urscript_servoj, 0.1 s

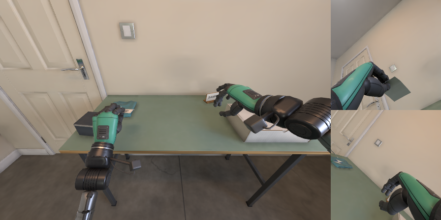R joints 29 54 -5 135 40 -56 27, 543 -189 219, 58 19 -79, 74 27 61, 19, tips 13 22 124, 21 57 126, 4 56 126, -12 111 120, -27 69 109. L joints -1 -6 -6 130 -16 -3 8, 551 168 189, 98 -1 -21, -21 -1 -98, 0, tips 15 -42 124, 21 -53 125, 4 -54 125, -12 -48 121, -28 -50 110. Torso joints 180. Base. Head 0 22. Camera 185 3 443, 83 0 -56, 0 -100 0
servoj([0.5101, 0.9350, -0.0917, 2.3541, 0.6994, -0.9807, 0.4738]) # right
rq_move(204) # right
set_thumb([0.013, 0.022, 0.124]) # right
set_index([0.021, 0.057, 0.126]) # right
set_middle([0.004, 0.056, 0.126]) # right
set_ring([-0.012, 0.111, 0.120]) # right
set_little([-0.027, 0.069, 0.109]) # right
servoj([-0.0103, -0.0969, -0.0963, 2.2652, -0.2726, -0.0473, 0.1476]) # left
rq_move(255) # left
set_thumb([0.015, -0.042, 0.124]) # left
set_index([0.021, -0.053, 0.125]) # left
set_middle([0.004, -0.054, 0.125]) # left
set_ring([-0.012, -0.048, 0.121]) # left
set_little([-0.028, -0.050, 0.110]) # left
set_torso([0.180])
set_base([0.000, 0.000, 0.0000])
set_head([0.0012, 0.3823])

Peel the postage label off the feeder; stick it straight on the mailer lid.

servoj([0.5060, 0.9367, -0.0869, 2.3558, 0.7018, -0.9790, 0.4735]) # right
rq_move(203) # right
servoj([-0.0117, -0.0990, -0.0978, 2.2672, -0.2741, -0.0473, 0.1459]) # left
rq_move(254) # left
set_thumb([0.016, -0.054, 0.119]) # left
set_index([0.020, -0.044, 0.123]) # left
set_middle([0.004, -0.050, 0.123]) # left
set_ring([-0.012, -0.048, 0.120]) # left
set_little([-0.028, -0.050, 0.109]) # left
set_base([0.002, -0.019, -0.0001])
set_head([-0.0011, 0.3843])
